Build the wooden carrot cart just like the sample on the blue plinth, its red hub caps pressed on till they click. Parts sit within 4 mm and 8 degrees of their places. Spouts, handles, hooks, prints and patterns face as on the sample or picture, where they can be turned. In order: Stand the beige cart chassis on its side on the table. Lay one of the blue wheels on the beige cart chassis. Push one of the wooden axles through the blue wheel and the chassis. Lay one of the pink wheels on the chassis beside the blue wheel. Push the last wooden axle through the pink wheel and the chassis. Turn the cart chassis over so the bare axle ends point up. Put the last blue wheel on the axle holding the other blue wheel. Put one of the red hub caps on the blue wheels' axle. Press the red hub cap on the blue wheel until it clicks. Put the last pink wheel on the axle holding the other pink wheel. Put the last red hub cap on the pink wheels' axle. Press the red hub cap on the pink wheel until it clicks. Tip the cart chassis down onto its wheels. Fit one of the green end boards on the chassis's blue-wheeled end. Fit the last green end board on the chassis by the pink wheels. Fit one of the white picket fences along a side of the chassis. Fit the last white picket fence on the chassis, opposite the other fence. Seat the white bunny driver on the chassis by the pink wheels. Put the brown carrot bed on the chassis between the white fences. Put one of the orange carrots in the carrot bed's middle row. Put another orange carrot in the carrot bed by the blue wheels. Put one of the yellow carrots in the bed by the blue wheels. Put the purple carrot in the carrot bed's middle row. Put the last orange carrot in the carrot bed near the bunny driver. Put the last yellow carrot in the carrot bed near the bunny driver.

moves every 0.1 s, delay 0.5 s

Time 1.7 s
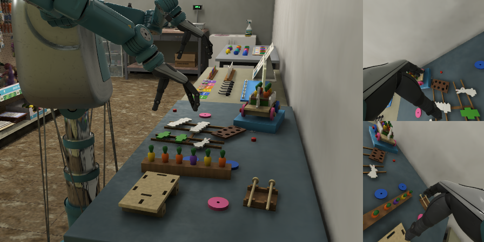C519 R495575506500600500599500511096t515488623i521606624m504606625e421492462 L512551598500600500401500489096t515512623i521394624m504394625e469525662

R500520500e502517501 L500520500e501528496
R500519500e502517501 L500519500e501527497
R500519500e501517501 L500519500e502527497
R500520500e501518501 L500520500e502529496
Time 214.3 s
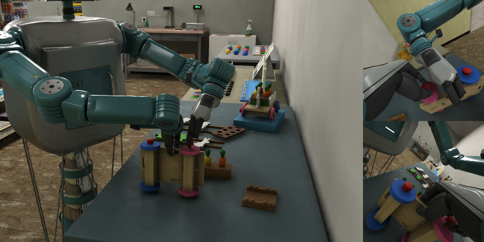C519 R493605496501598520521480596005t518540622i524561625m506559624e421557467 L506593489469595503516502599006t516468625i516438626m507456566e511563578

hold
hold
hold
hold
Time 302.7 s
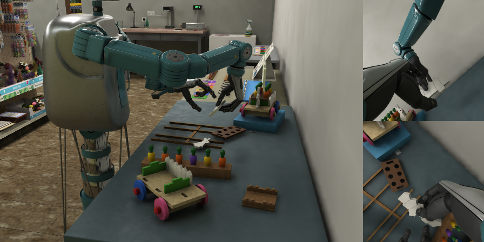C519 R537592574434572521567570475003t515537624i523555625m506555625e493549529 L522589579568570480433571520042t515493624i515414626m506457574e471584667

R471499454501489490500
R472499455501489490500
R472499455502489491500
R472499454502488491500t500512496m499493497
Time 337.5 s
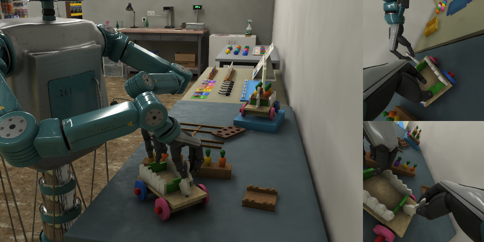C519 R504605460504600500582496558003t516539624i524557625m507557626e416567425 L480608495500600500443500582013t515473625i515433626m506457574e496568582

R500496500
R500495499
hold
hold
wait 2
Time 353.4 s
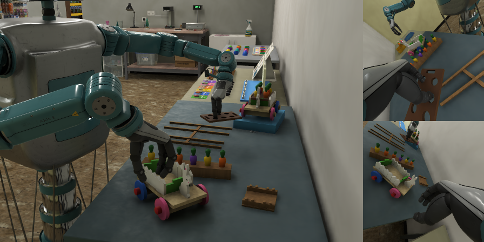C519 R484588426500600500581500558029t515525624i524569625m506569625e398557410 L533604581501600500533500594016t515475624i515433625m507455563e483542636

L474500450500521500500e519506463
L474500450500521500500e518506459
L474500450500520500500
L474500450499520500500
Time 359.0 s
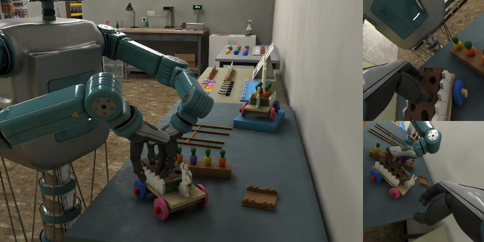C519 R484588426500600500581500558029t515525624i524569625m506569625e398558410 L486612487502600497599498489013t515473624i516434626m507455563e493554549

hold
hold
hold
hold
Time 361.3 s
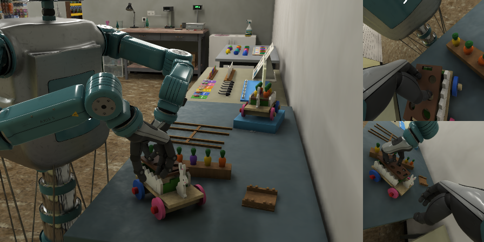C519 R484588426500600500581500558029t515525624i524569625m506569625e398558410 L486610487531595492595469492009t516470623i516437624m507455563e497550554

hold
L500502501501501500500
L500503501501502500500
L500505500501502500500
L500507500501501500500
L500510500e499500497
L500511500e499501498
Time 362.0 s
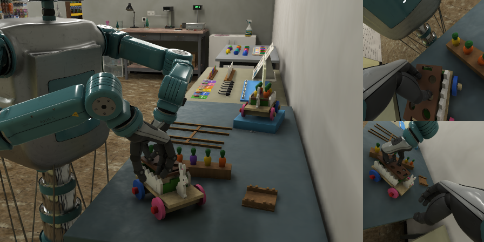C519 R484588426500600500581500558029t515525624i524569625m506569625e398558410 L486610487531595492594468492009t516470623i516437624m507455563e497550554

L500510500
L500509500
hold
hold
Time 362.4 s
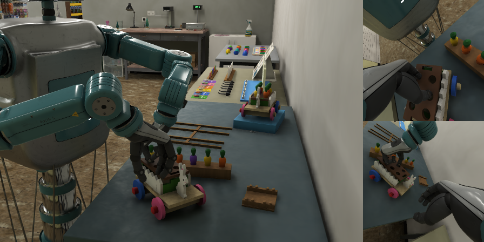C519 R484588426500600500581500558029t515525624i524569625m506569625e398558410 L486612487531595493594468489009t516470623i516437624m507455563e496551554

L500500500t500496500i500501500
Lt500498500i499500500
Lt499498500
Li500502500
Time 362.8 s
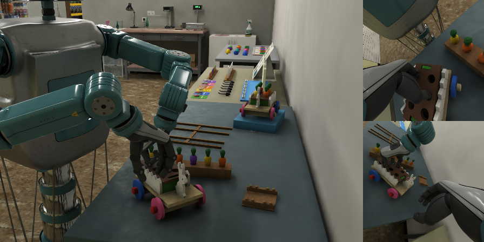C519 R484588426500600500581500558029t515525624i524569625m506569625e398558410 L485615487530595493594469489007t517469623i516439624m507456563e496552553

hold
Lt500496499i501505499
hold
hold
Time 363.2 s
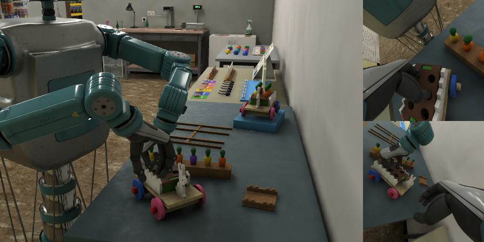C519 R484588426500600500581500558029t515525624i524569625m506569625e398558410 L486616487531595493594468489007t516469623i516438624m507455563e496552553

Lt500498500i500502500
Lt500501500i500499500
Li500499500
Lt500502500i500498500
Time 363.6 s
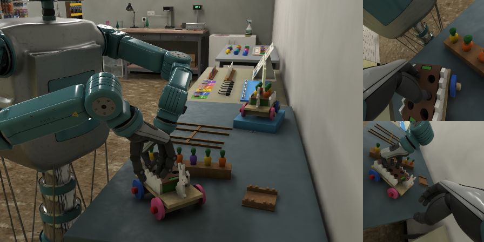C519 R484588426500600500581500558029t515525624i524569625m506569625e398558410 L486616487531595493594468489007t515469623i516438625m507456563e496552553

Lt500502500i500498500
Lt500503500i500497500
Lt500509500i500490500m500501504
Lt500509501i500488501m500502507
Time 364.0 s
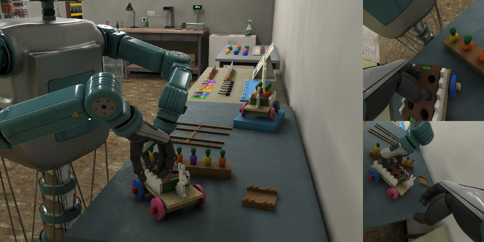C519 R484588426500600500581500558029t515525624i524569625m506569625e398558410 L486616487531595493594468489008t515470623i516437625m507456563e496552553

Li500488500m500501507
Lt499510501i499489500m500502505
Lt499513502i499489500m500500504
Lt499516502i499489500m499499504
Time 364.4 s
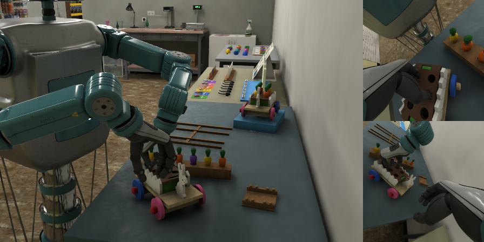C519 R484588426500600500581500558029t515525624i524569625m506569625e398558410 L486616487531595493594468489012t515472623i516434625m507455563e496552553

Lt499518502i499489500m499498504
Lt499520502i499489500m499498504
Lt499522501i499488500m500498504
Lt499524501
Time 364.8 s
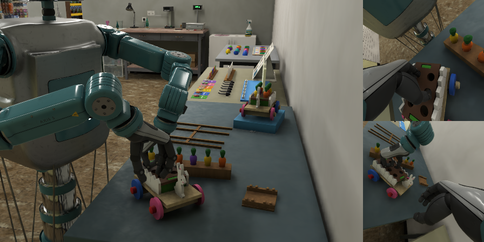C519 R484588426500600500581500558029t515525624i524569625m506569625e398558410 L486616487531595493594468489014t516472623i516428625m507458570e496552553

Lt499525501i499487500
Lt498527501m500498501
Lt498529501i498486500m500499500
Lt498531500
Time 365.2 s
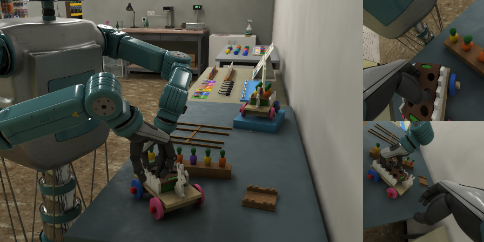C519 R484588426500600500581500558029t515525624i524569625m506569625e398558410 L486616487531595493594469489015t516472623i516427625m506457575e496552553

Lt498532499i498485499m500499499
Lt498533499
Lt499534499i499482499m500500499
Lt499535499i499480500
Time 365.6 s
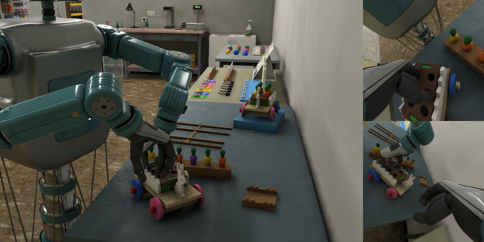C519 R484588426500600500581500558029t515525624i524569625m506569625e398558410 L485616487530595493594469489016t516473623i516427625m506456576e496552553

Lt499519501i500496501m500501499
Lt499509500i500504499m500501497
L501498500t500502500i501508498m500500497
L501492500t500502500i501503499m500500497
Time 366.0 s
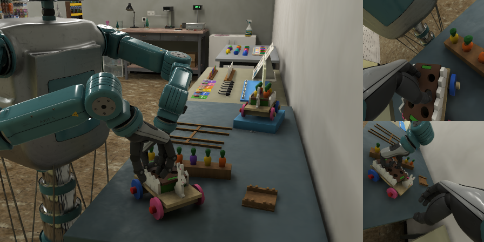C519 R484588426500600500581500558029t515525624i524569625m506569625e398558410 L485616487530595493594469489016t515474623i515430625m506455575e496552553

L501483500t500499500i500504500m500500497
L500474500t500501500i499502501m500500497
L500470508500499502500t500497500i500504500m500500497
L501469521501497505500t500495499i500505498m500500497
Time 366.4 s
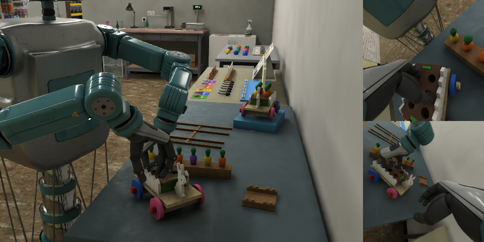C519 R484588426500600500581500558029t515525624i524569625m506569625e398558410 L485616487530595493594469489017t515477624i516434624m506456573e496552553

L503475535501494508500t500497501i500494501m500500503
L503484542501492510500i499491502
L503494547502492512500i499491502e510503548
L503500548502492512500t500499500m500500502e507504549
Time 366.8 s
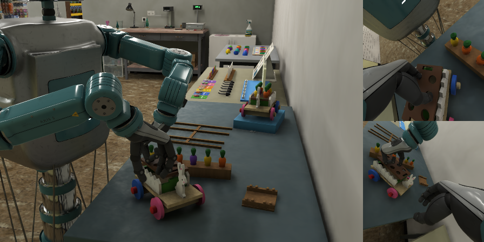C519 R484588426500600500581500558029t515525624i524569625m506569625e398558410 L485608487531595493594468489016t515478624i516437625m506456569e497547555

L503506546502492512500m500500502
L502514544502492511500m500500502
L502516536502494509500i500500499m500500502
L501514524501496506500i500501499
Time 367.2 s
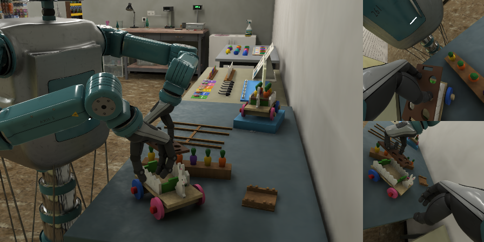C519 R484588426500600500581500558029t515525624i524569625m506569625e398558410 L486599502520598496598480498015t515475625i515432626m506456571e502547572

L501508511i500502499
L500504504501499501500
L500501501i500502500
L500500500i500502500
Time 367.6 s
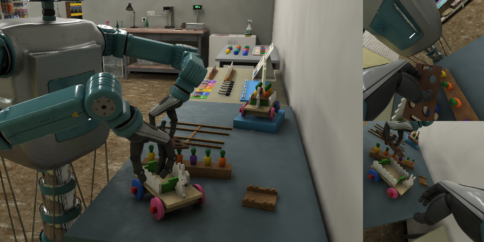C519 R484588426500600500581500558029t515525624i524569625m506569625e398558410 L486601519506600499600495508016t515474625i515429626m506456573e503550588

Li500502500
Li500502500
hold
Li499502500
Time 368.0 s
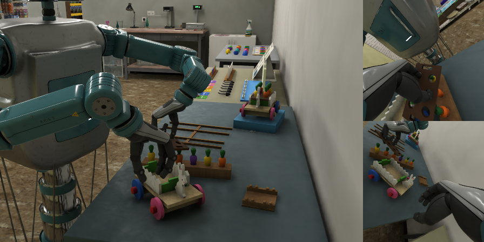C519 R484588426500600500581500558029t515525624i524569625m506569625e398558410 L486605526500600500599500512015t515474625i515430625m507456574e501552594

hold
hold
Li500501500
L500499500
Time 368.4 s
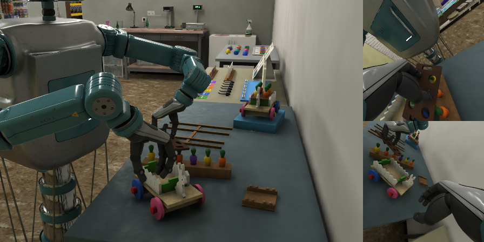C519 R484588426500600500581500558029t515525624i524569625m506569625e398558410 L486605526500600500599500512014t516474625i515432625m507456574e502552594

L500493499
L500488494499501499500
L498490477499504494500
L497496459500507490500e504492457
L496502449500509487500i500500499e501492445
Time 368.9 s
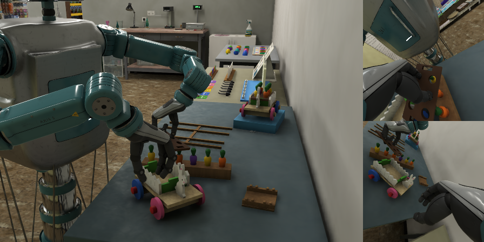C519 R484588426500600500581500558029t515525624i524569625m506569625e398558410 L486605526500600500599500512014t515474625i515433626m507456574e502552594

L497506447499509486500e496494443
L496507447499509487500e490496443
L496508449499509487500e486495446
L497511459499507489500i501499501
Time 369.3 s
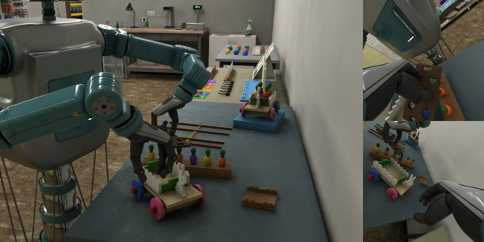C519 R484588427500600500581500558029t515525624i524569625m506569625e398558410 L486602522503600499600497509014t516474625i515433626m507456574e502551590

L498514472499505492500
L500512486
L500507496
L500504500499500500500
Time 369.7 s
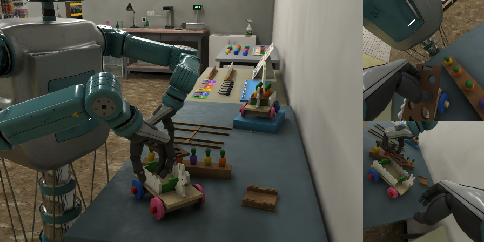C519 R484588426500600500581500558029t515525624i524569625m506569625e398558410 L486604500521598498598479496014t516474625i515433625m507456574e501548566

Li499501500
hold
hold
Li500501499
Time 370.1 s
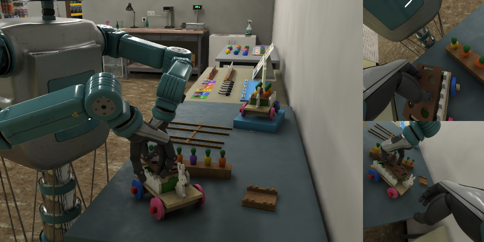C519 R484588426500600500581500558029t515525624i524569625m506569625e398557410 L485609487532595496594467489015t516474625i516432626m507456574e496548552

hold
hold
hold
L501501500500499500500
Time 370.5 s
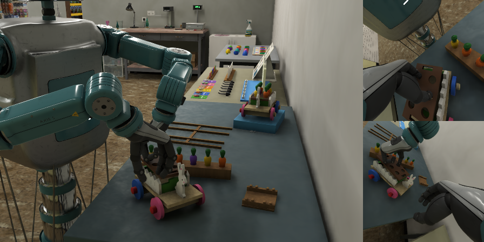C519 R484588426500600500581500558029t515525624i524569625m506569625e398557410 L485610487532595495594467489014t516474625i515432626m507456574e496549553

L501503500500498500500
L501505500
L500507500500499500500
L500509500
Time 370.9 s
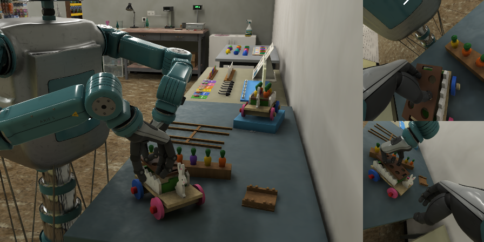C519 R484588426500600500581500558029t515525624i524569625m506569625e398557410 L485610487532595495594467489014t516474625i515433625m507456574e496549553

L500511500
L500510500i499500501
L500506500
L500502500
